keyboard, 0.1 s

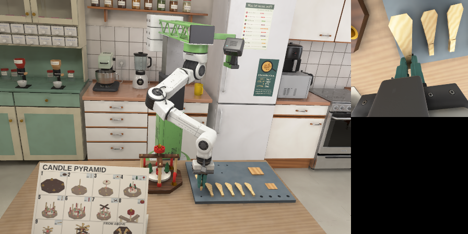R 168 757 1086, 0 100 0, 100 0 8, 11. Base. Camera 834, 2 36 93, 100 -6 0

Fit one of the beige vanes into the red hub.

> a13 r18 w8 e2 x11
